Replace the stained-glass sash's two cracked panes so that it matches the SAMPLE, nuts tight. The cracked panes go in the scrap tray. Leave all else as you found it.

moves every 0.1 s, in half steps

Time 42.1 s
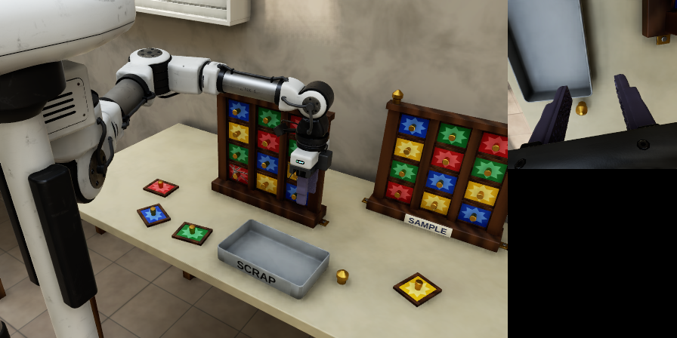C529 R532634463500600500553500585047e445570485

R434432586500566500500
R434430586501566501500
R434430586501568501500e433478497
R435432587499568501500e437482495
R434432586499566501500e444484493
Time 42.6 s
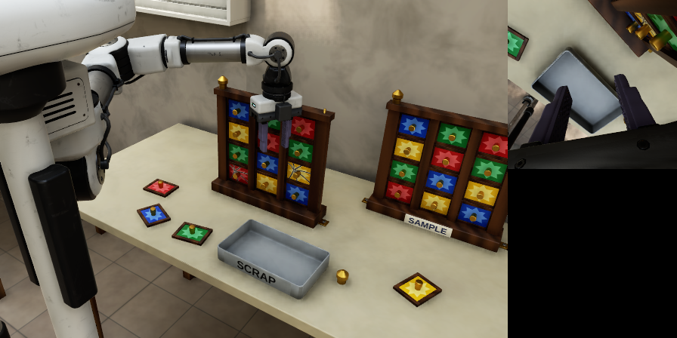C529 R514614487500600500593500537047e424565485

R434432586501566501500e451484491
R434430586501566501500e458480490
R434430586500566500500e465460485
R434430586500568500500e469456483
R434430586500566500500e481470488
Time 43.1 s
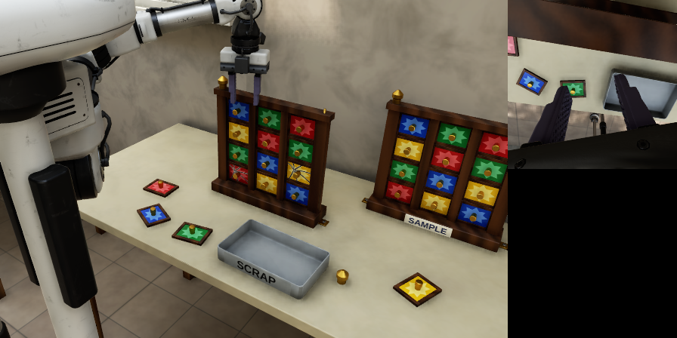C529 R496595511500600500597500476047e413557482

R437434586500556500500e491480492
R441438581501544501500e501480493
R456454570501530501500e511484497
R474474560501516501500
R494496546
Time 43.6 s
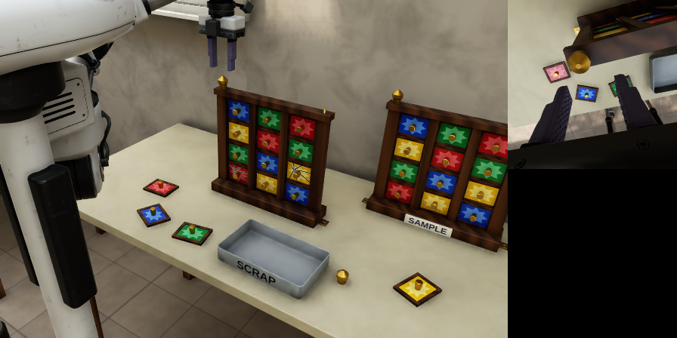C529 R482581531500600500582500443047e414553481

R505510531
R508510515
hold
hold
hold
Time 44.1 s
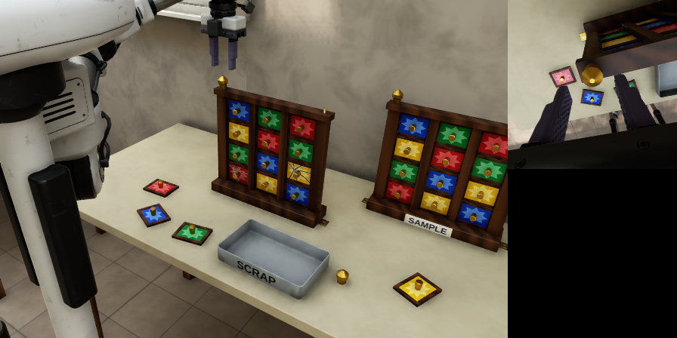C529 R483582536500600500582500443047e417554482

R499508499500502500500
R499518499500504500500
R499532499499510499500
R499544499499514499500
R497542500500514500500e483518501
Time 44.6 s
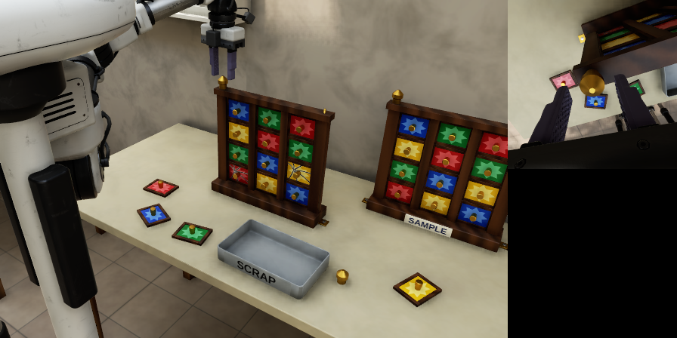C529 R482590535500600500577500436047e415558482

R499532499500512500500
R500522500500508500500
R500518500500504500500
R500510500
R500504500
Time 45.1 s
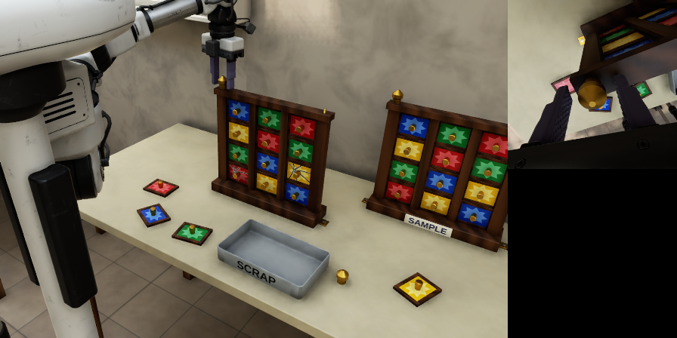C529 R482595535500600500574500433047e413560483

hold
R500500500500500500460
R500500500500500500460
R500500500500500500460
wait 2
R500500500500500500469
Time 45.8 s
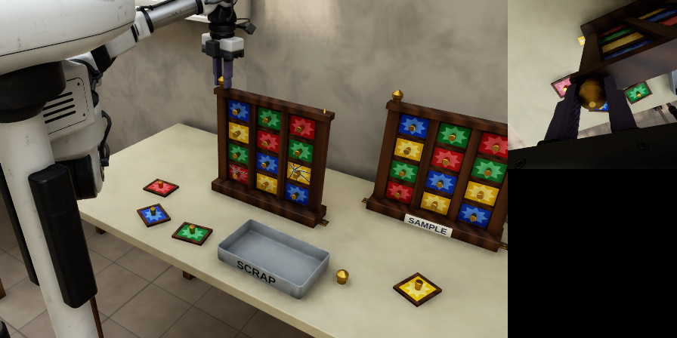C529 R482595535500600500574500433026e413561483

hold
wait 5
R500500500500454500500
R500500500500408500500e496492496
R500500500500390500500
R500500500500390500500e498486496
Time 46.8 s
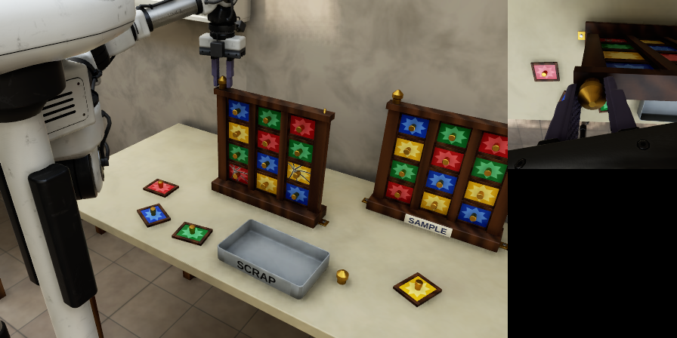C529 R482595535500600500596500470026e413559482

R500500500500390500500
R500500500501390501500e497488495
R500500500501390501500
R500500500500390500500e503484497
R500500500500390500500
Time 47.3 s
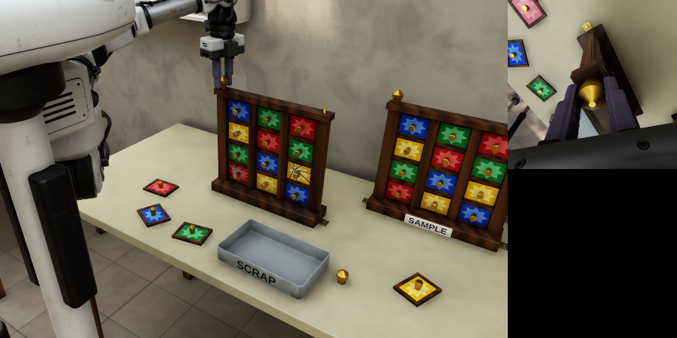C529 R482595535500600500566500575026e413556481

R500500500500388500500e503484497
R500500500500388500500
R500500500500390500500e501486496
R500500500500390500500
R500500500500390500500e501486496
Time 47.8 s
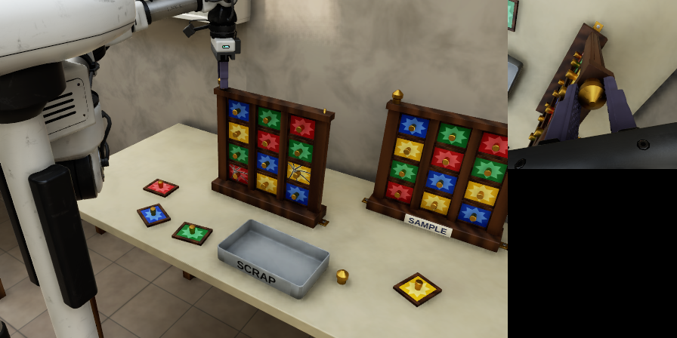C529 R482595535500600500479500598026e413553480

R500500500500390500500
R499500499500390500500e503480494
R499500499500390500500
R500500500500388500500e504480493
R500500500500388500500
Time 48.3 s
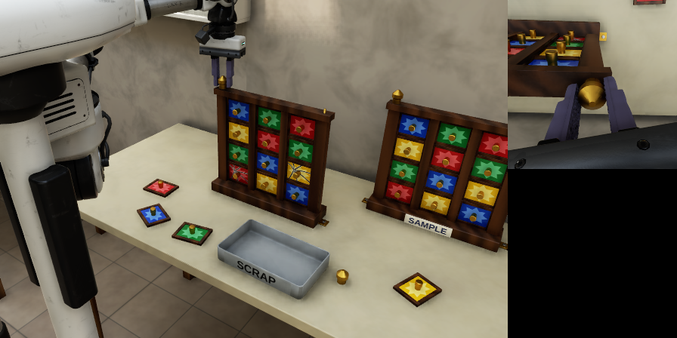C529 R482595535500600500405500531026e413548479

R500498500500390500500e501498501
R500498500500390500500
R500498500500390500500
R500498500500390500500e501502501
R500498500500390500500
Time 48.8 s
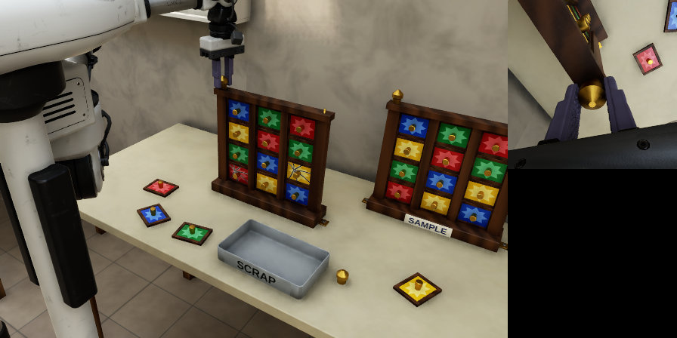C529 R482595535500600500433500426026e413547478

R500498500500388500500
R500498500500388500500
R500498500500390500500e507478493
R500498500500398500500
R500498500500436500500
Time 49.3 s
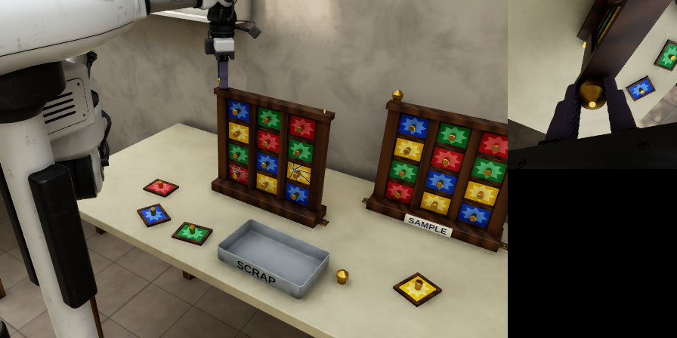C529 R482595535500600500528500404026e414544477

R500498500500476500500
hold
hold
R500500500500502500510
hold
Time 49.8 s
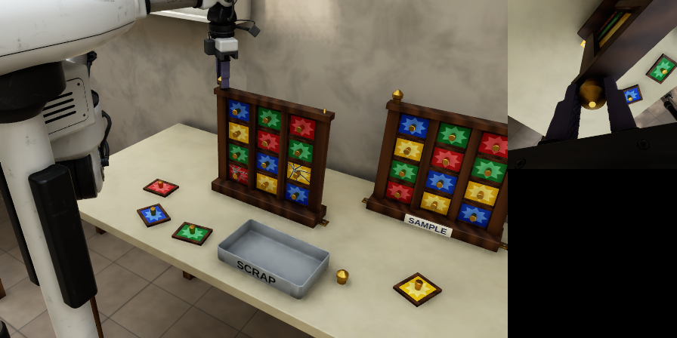C529 R482595535500600500537500407026e414543477

hold
hold
hold
hold
R500500500500506500500
R500500500500546500500e500504503
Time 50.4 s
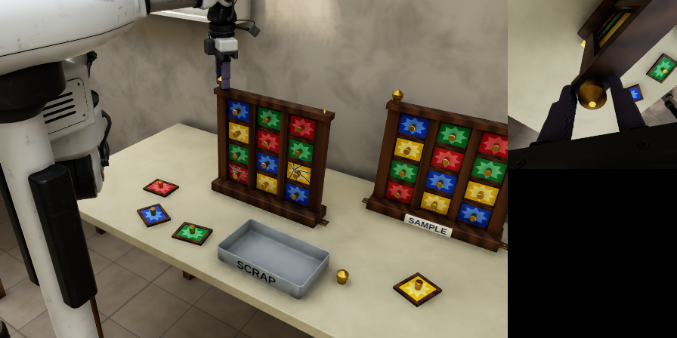C529 R482595535500600500537500407036e414544477

R500500500500588500500
R500500500500606500500
R500500500499610501500e499518507
R500500500499610501500
R500500500500610500500e497518506
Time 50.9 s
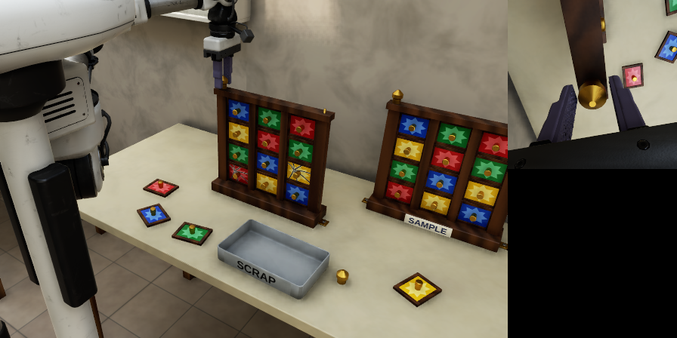C529 R483595535500600500445500416036e413548479

R499502499500610500500
R499500501500610500500e499514504
R500500500500610500500
R500500500500610500500e500514506
R500500500500612500500
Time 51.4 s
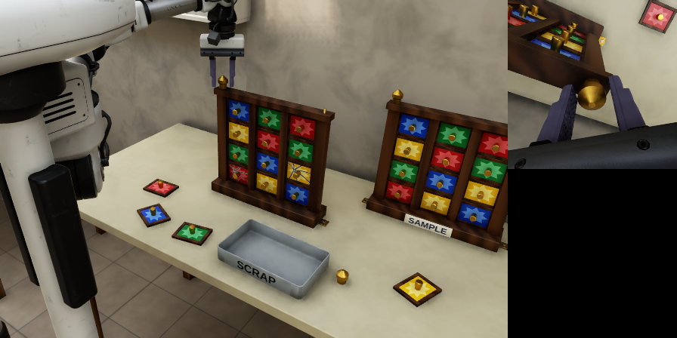C529 R482595535500600500400500505036e412553480

R500500500500612500500e502510504
R500500500499610501500
R500498500500610500500e502510504
R500500500500610500500
R500500500500610500500e500510503
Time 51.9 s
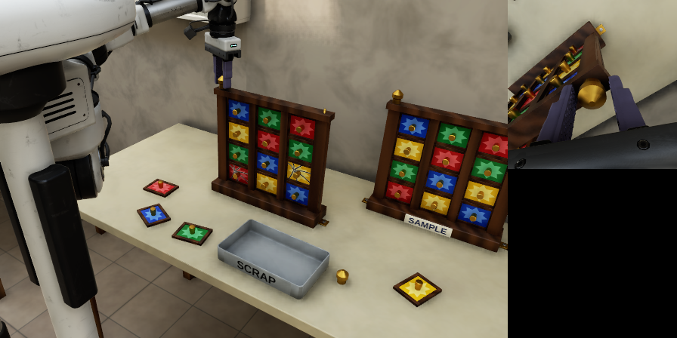C529 R482595535500600500454500589036e413556482

R500500500500610500500
R500500500500610500500e500510503
R500502500500610500500
R500500500500610500500e499510501
R500500500500610500500
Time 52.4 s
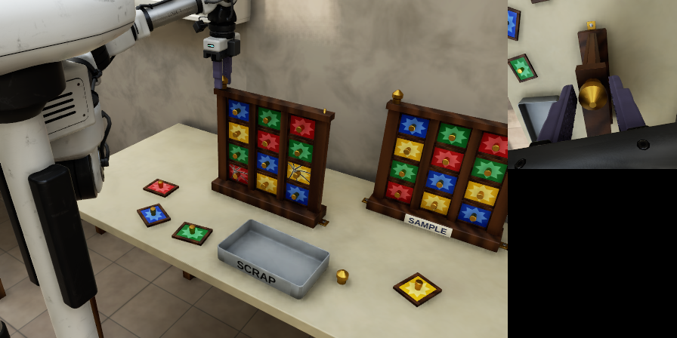C529 R482595535500600500544500590036e413559482

R500500500500604500500e501504501
R500500500500564500500
R500500500500522500500
hold
R500500500500500500464
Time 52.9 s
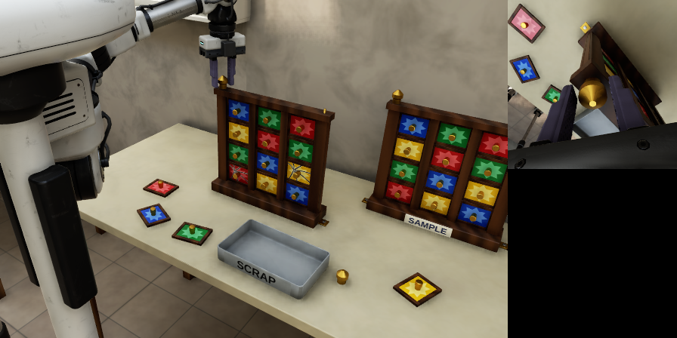C529 R482595535500600500587500548036e413560483

hold
hold
hold
hold
hold
R500500500500492500500
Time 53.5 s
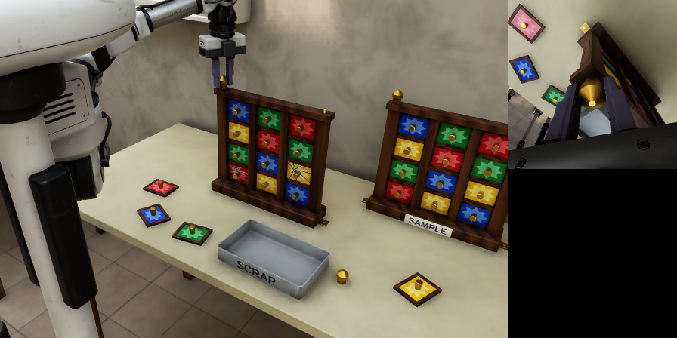C529 R482595535500600500587500549026e413560483

R500500500500454500500e498472493
R500500500500412500500
R499500501500394500500e498478493
R499500501500390500500
R500500500500388500500e501484496
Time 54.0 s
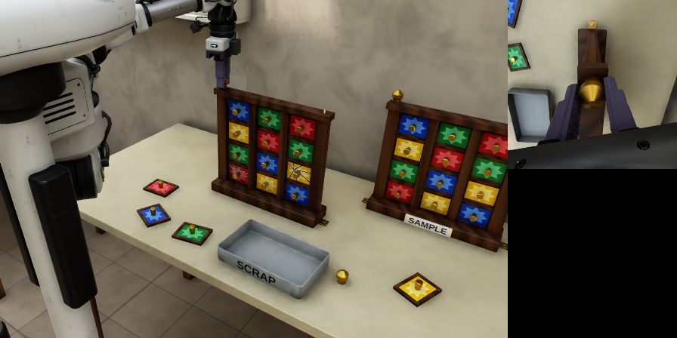C529 R482595535500600500520500598026e413555481

R500500500500388500500
R500500500500390500500
R499500499499390501500
R499500499499390501500
R499500499500390500500e501484496
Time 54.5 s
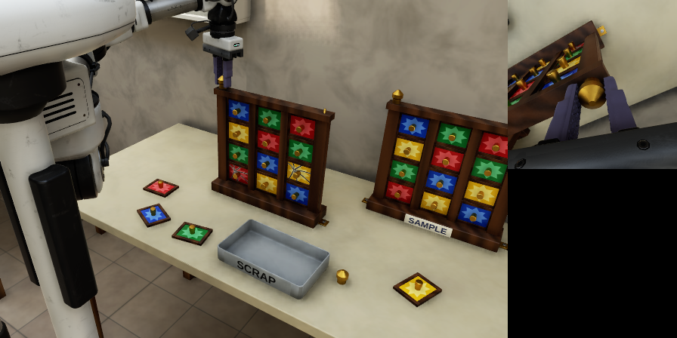C529 R482595535500600500426500567026e413553480

R499500499500390500500
R499500499500390500500e504480496
R499500499500390500500
R500500500500388500500e501482493
R500500500500388500500
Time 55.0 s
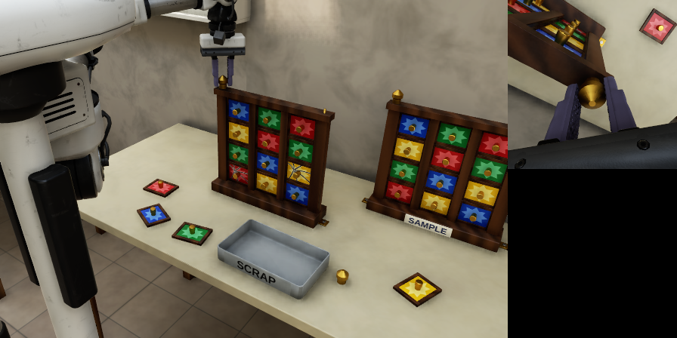C529 R482594535500600500405500469026e413548479

R500500500500390500500
R500500500500390500500
R500500500500390500500e500506503
R500500500500390500500
R500500500500390500500
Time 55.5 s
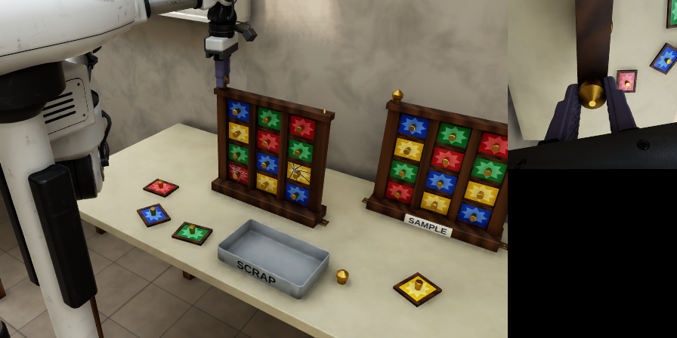C529 R482594535500600500468500405026e413547478

R500500500500390500500e504482493
R500500500500396500500
R500500500500434500500
hold
hold
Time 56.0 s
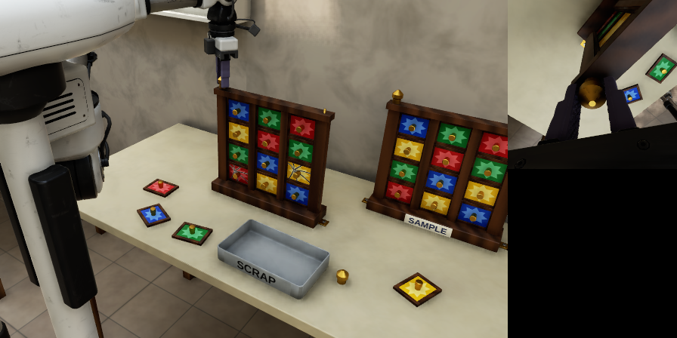C529 R482594535500600500538500407026e414544477

R500500500500500500500
R500500500500500500510
hold
hold
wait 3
R500500500500508500500
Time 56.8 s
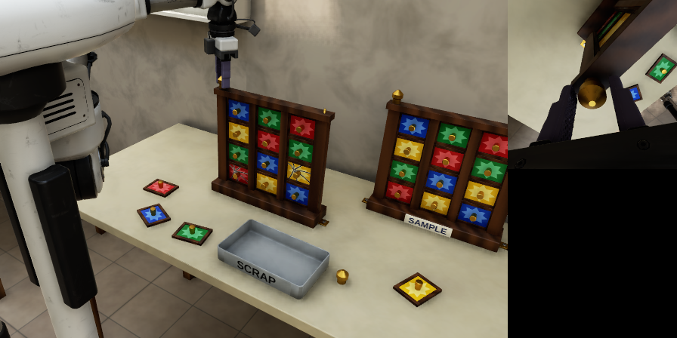C529 R482594535500600500537500407036e414544477

R500500500500546500500e500504503
R500500500500588500500
R500500500500606500500e498518509
R500500500500610500500
R500500500500610500500e499516507
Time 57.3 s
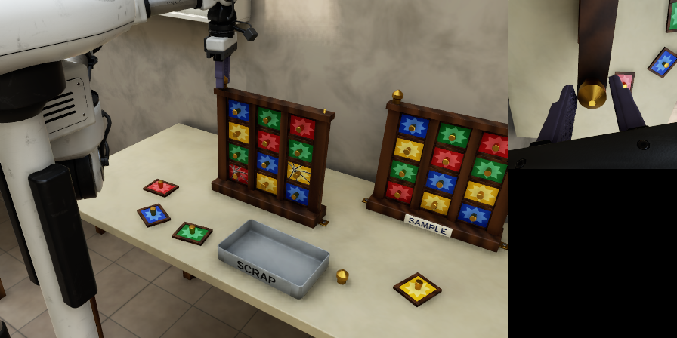C529 R482594535500600500474500404036e413548479

R500500500500610500500
R500500500500610500500e500516506
R500502500499610501500
R500500500499610501500e503514505
R500500500500612500500
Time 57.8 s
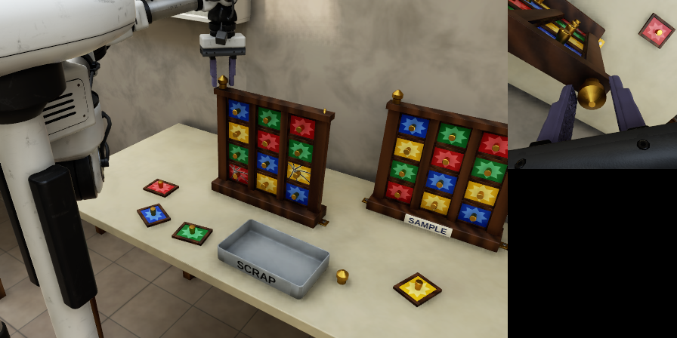C529 R482595535500600500403500474036e413552480

R500500500500612500500e499512504
R500502500500610500500
R500498500500610500500e500510503
R500500500500610500500
R500500500500610500500e500510503
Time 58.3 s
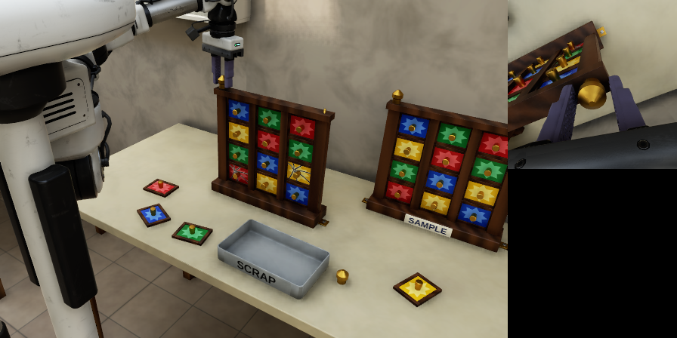C529 R482594535500600500437500578036e413556482

R500500500500610500500
R500500500500610500500e500508503
R500500500500610500500
R499500501500610500500e500508503
R500500500500610500500
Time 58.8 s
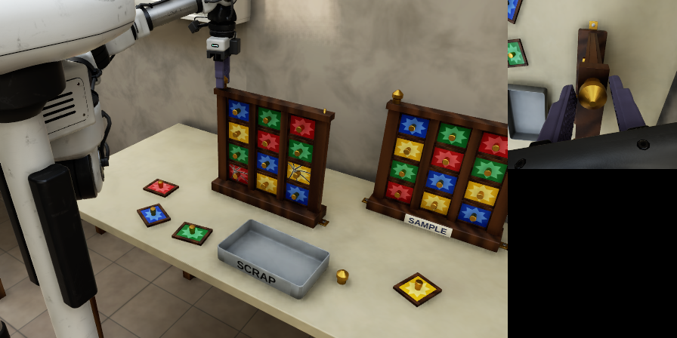C529 R482594535500600500535500594036e413559482

R500500500500610500500e501506501
R500502500500604500500e498486496
R500500500500564500500
R500498500500522500500
hold
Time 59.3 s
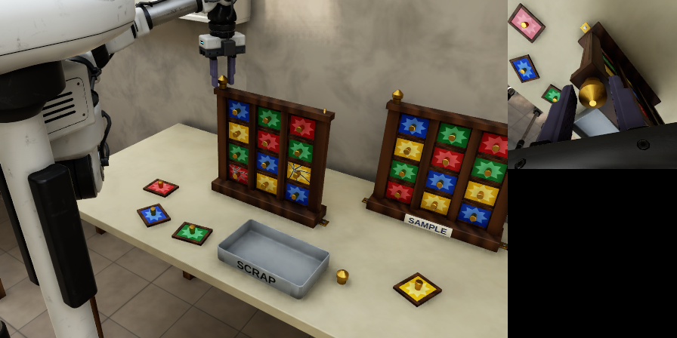C529 R482594535500600500587500549036e413558482

R500500500500500500464
hold
hold
hold
R500500500500492500500
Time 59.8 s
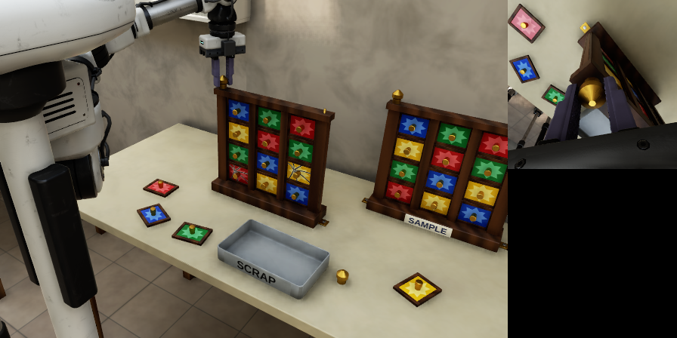C529 R482594535500600500587500548026e413558482

R500500500500454500500e500490497
R500500500500412500500
R500500500500392500500e498488496
R500500500500390500500
R500500500500390500500e500484494
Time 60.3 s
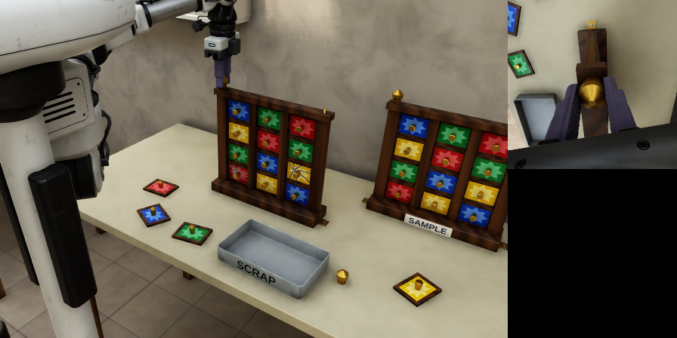C529 R482594535500600500530500595026e413556481

R500500500500390500500
R500500500500390500500e501484496
R500500500500390500500
R500500500499390501500e501484493
R500500500499388501500
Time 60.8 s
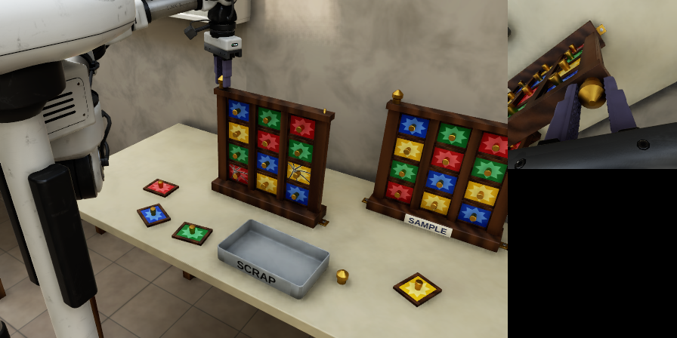C529 R482594535500600500433500574026e413551480

R500500500500388500500e503482494
R500500500500390500500
R500500500500390500500e504478493
R500500500500390500500
R500500500500390500500e500500500
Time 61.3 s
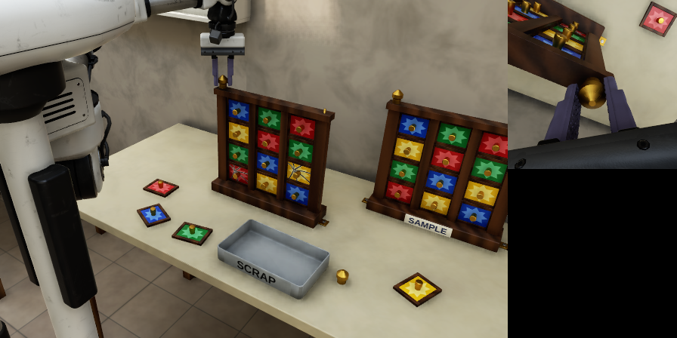C529 R482594535500600500402500479026e413546478

R500500500500390500500
R500500500500390500500
R500500500500388500500e499502501
R500500500500388500500
R500500500500390500500
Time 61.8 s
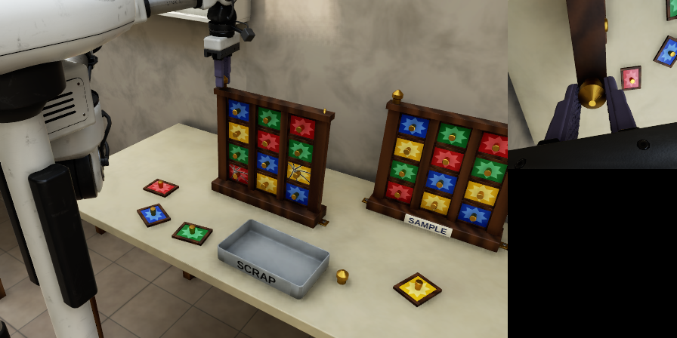C529 R482594535501600500469500405026e413547478

R500500500500390500500
R500500500500398500500e504482493
R500500500500436500500
R500500500500476500500
hold
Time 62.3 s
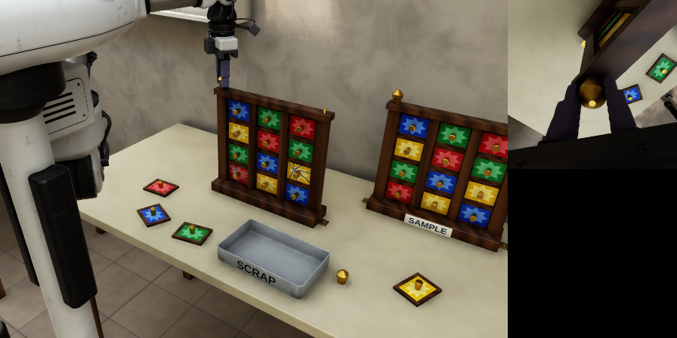C529 R482594535501600500538500407026e413544477

hold
R500500500500500500510
R500500500500500500509
hold
hold
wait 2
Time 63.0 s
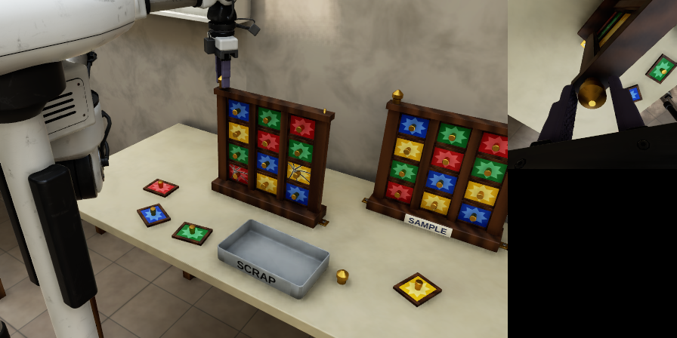C529 R482594535501600500538500407035e413544477

R500500500500508500500
R500500500500546500500
R500500500500588500500e499514507
R500500500500608500500
R500500500500610500500e499518507
